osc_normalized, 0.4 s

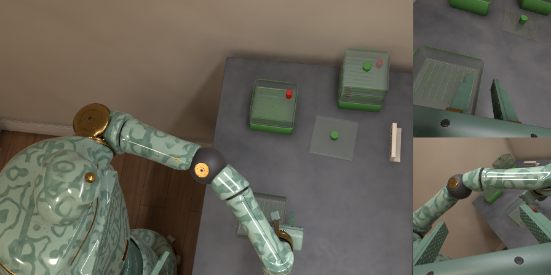R 383 -93 338, 23 94 -25, 86 -32 -40, 110. L 583 150 89, 0 77 -64, 100 1 1, 29. Base. Camera 601 -384 1801, -14 39 -91, 98 18 -8

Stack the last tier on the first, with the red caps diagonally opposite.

[0.000, 0.000, 0.000, 0.000, 0.000, 0.000, -1.00, 0.004, 0.015, -0.092, -0.013, -0.012, 0.001, 0.48, 0.000, 0.000, 0.000]
